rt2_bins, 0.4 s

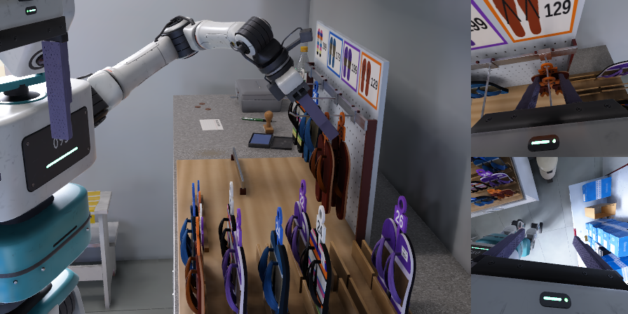R 311 -312 1345, 0 0 -100, 0 -100 0, 128. L 571 363 1182, 60 24 -77, 36 -93 0, 49. Base. Camera 702 -836 1572, -25 90 -36, 96 28 1

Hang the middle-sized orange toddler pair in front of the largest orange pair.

0 128 128 128 128 128 128 0 128 128 127 128 128 128 131 128 128 128
